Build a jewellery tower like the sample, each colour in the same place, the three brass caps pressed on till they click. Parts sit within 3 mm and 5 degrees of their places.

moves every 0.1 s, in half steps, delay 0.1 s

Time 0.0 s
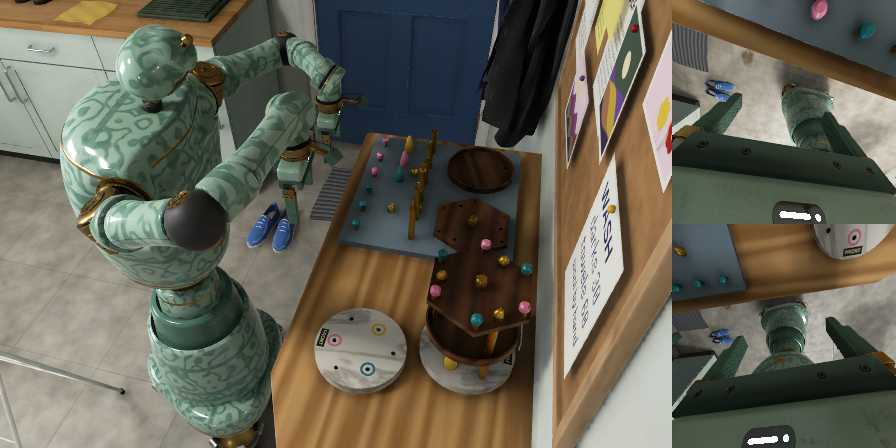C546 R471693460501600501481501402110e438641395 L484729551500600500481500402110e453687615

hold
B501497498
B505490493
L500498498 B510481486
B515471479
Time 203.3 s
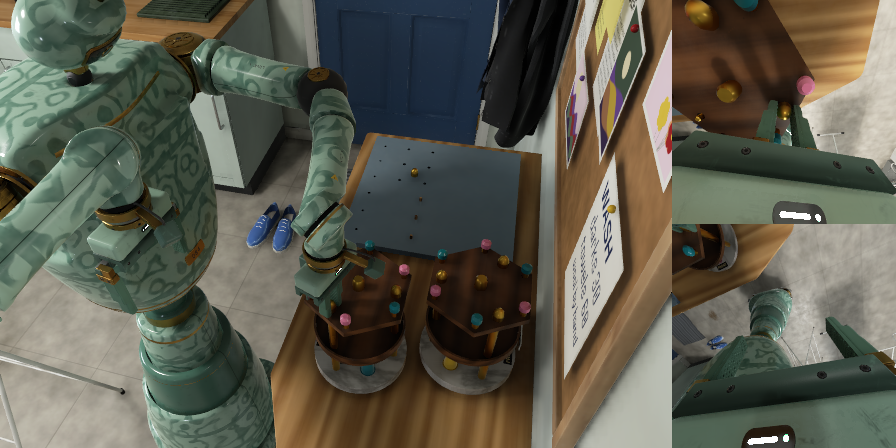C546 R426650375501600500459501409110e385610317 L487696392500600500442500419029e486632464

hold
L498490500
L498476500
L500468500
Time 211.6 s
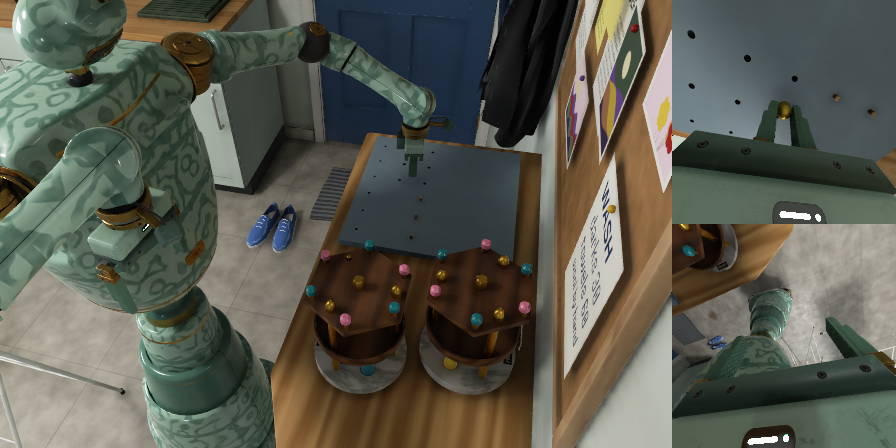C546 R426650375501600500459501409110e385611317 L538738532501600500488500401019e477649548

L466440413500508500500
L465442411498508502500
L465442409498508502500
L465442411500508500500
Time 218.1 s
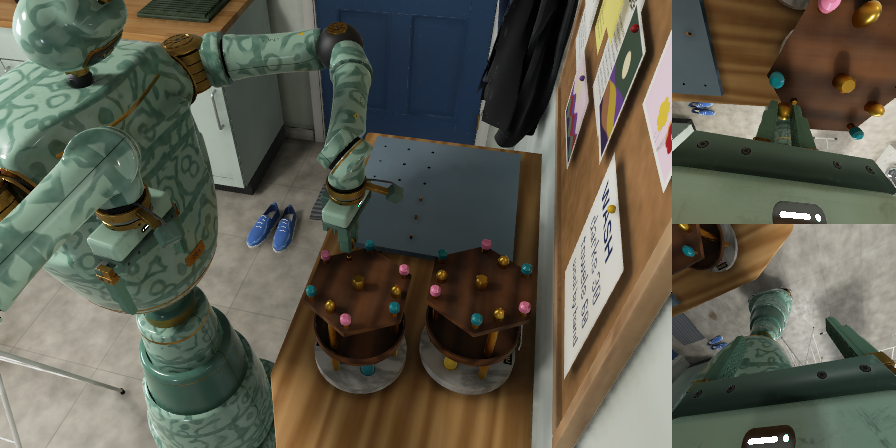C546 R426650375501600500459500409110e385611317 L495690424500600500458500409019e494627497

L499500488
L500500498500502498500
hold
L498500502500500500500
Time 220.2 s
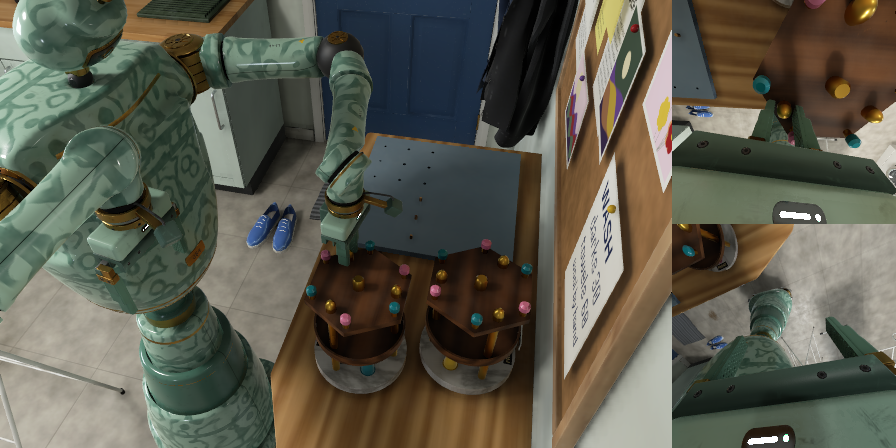C546 R426650375501600500459501409110e385611317 L495693422500600500457500410026e494628493

L498476502
L500488502
hold
L500500500
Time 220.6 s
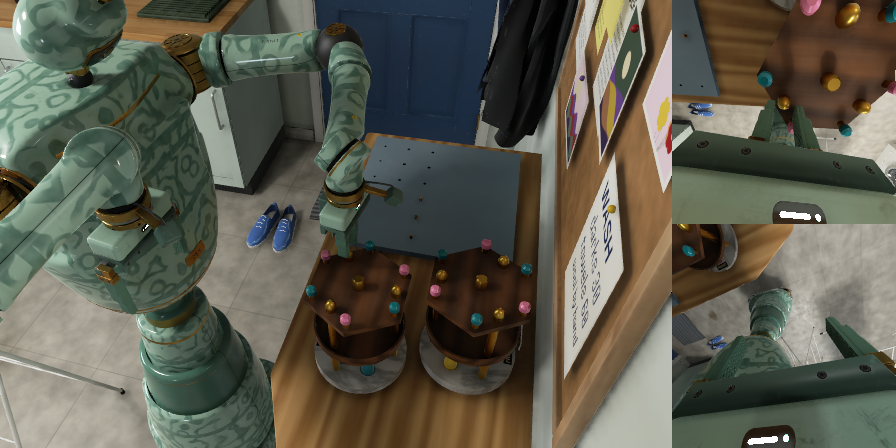C546 R426650375501600500459501409110e385611317 L495689422500600500457500410026e494626494

L498500500500500500474
hold
hold
L500498500
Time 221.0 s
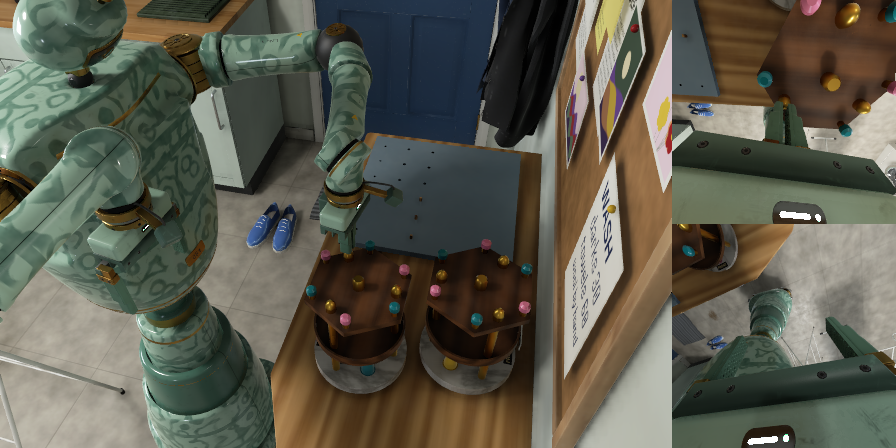C546 R426650375501600500459501409110e385611317 L495689422500600500457500410000e494626494

L500504500
L500512500
L498518500
L500518500
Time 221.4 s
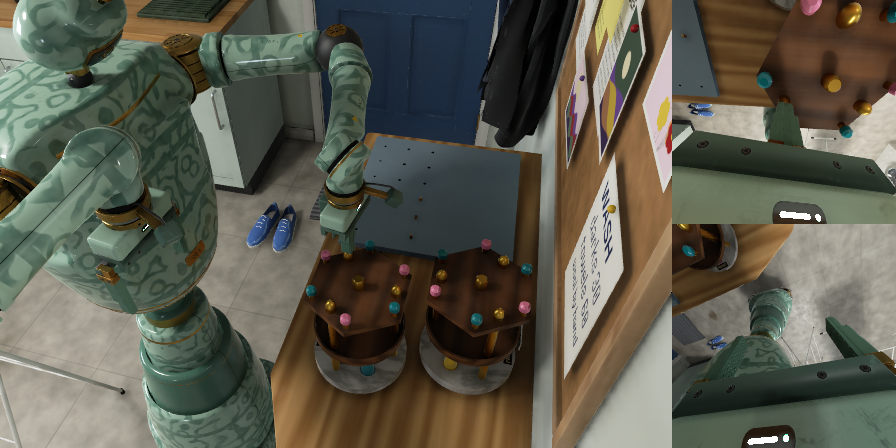C546 R426650375501600500459501409110e385611317 L495690422500600500457500410000e494626493

L500526502
L500534502
L500536502
hold
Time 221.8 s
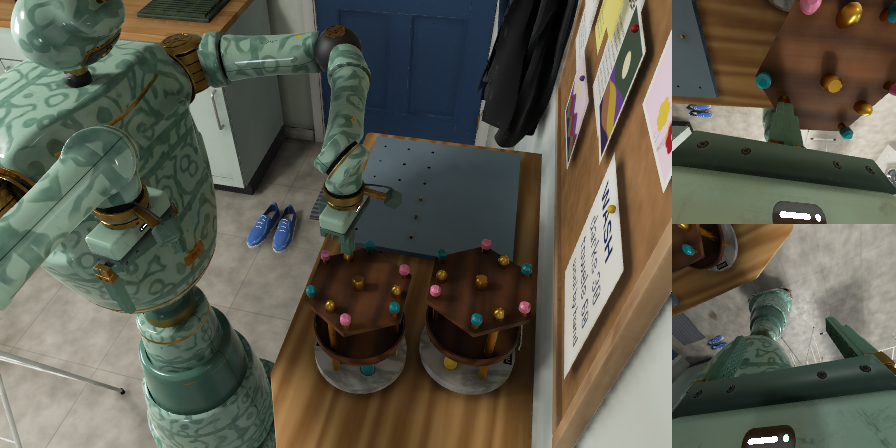C546 R426649375501600500459501409110e385611317 L495690421501600499457499410000e494627493

hold
hold
L500516504
L498496504
L489478511
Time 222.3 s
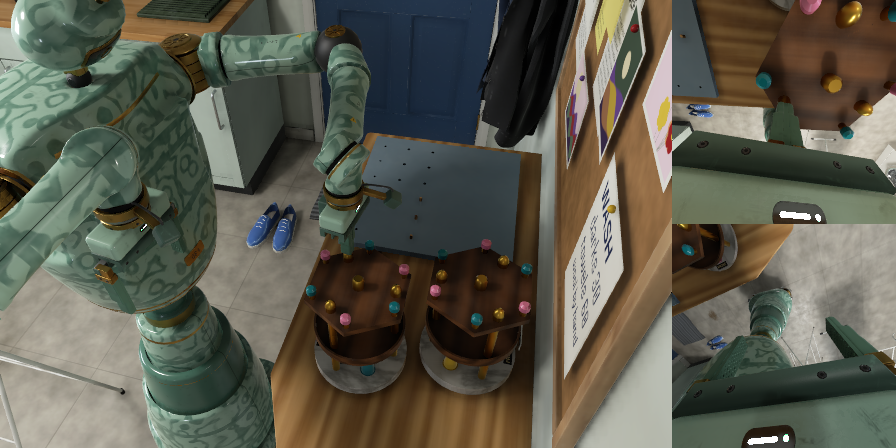C546 R426650375501600500459501409110e385611317 L495690422500600500457500410000e494626493

L474462525500500500540
L452454547500500500540
L434456561500500500540
L422472568500500500540
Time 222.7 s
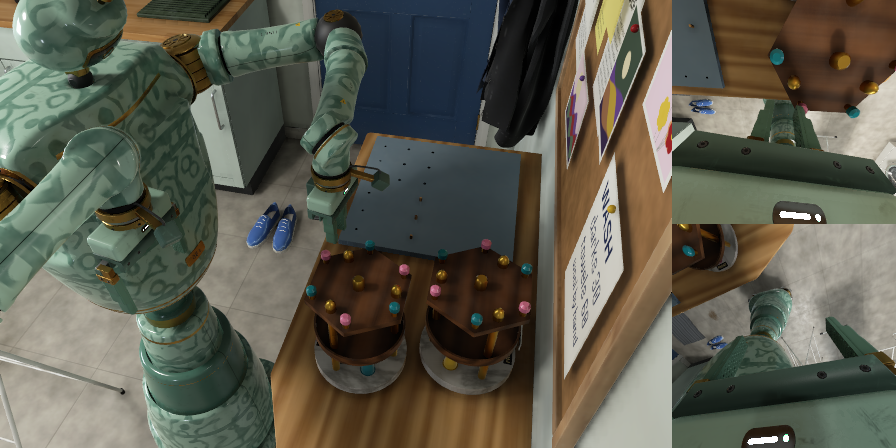C546 R426649375501600500459501409110e385611317 L488683428500600500457500410040e494622499

L418492570502502500530
L418506568
L425516559500500502500
L442520546
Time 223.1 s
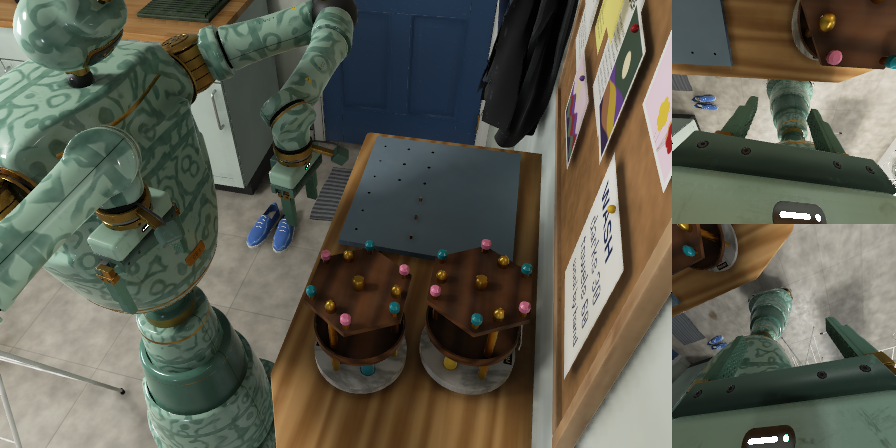C546 R426649375501600500459501409110e385611317 L469682444501600500457500410070e492616512

L465518530
L481510514
hold
hold
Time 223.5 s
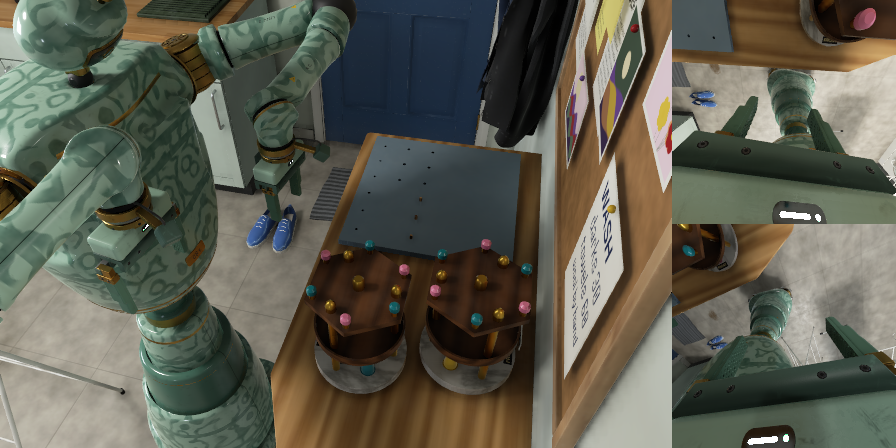C546 R426649375501600500459501409110e385611317 L464685448500600500457500410070e492617514

L500500500
hold
hold
hold
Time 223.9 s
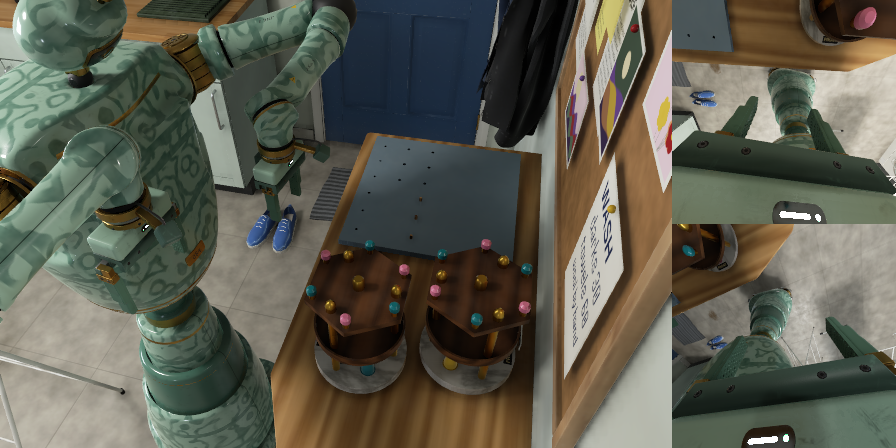C546 R426649375501600500459501409110e385611317 L464685448500600500457500410070e492617514

hold
hold
hold
hold
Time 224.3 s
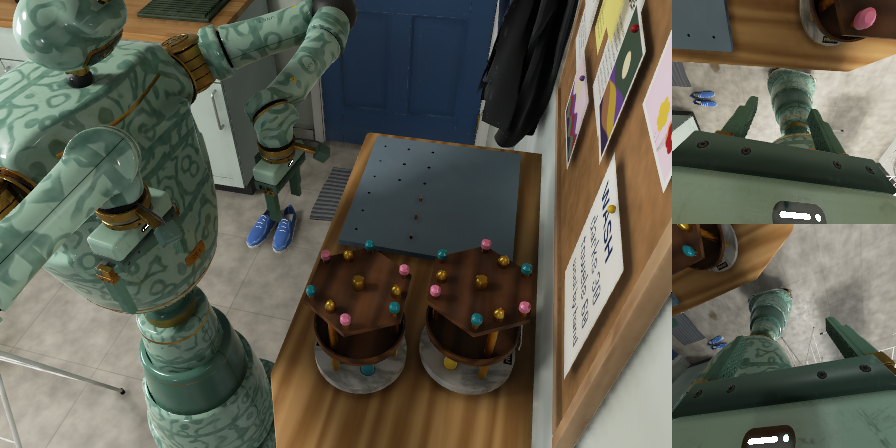C546 R426649375501600500459501409110e385611317 L464685448500600500457500410070e492617514

done
